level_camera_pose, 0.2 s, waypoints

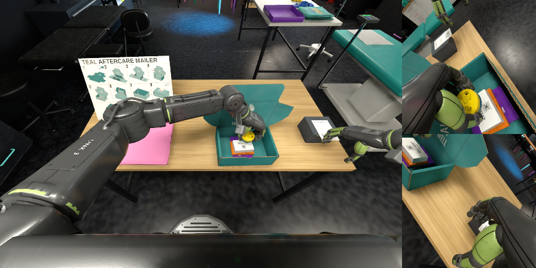R 496 488 277, 0 100 0, -42 0 91, 76, tips 15 1 124, 21 92 125, 4 92 126, -12 93 122, -27 93 108. L 191 506 343, -1 100 0, -100 -1 -3, 42, tips 15 -15 124, 22 -69 125, 4 -75 126, -12 -71 122, -27 -68 109. Base. Head 0 54. Camera 1431, 0 81 58, 100 0 0
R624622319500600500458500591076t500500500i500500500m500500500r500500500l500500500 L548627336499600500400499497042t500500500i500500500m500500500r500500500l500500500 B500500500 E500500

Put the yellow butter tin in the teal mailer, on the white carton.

Ri499501501l500501500 L547627336500600501400500497027t499476495i499510497m501510497r501505499
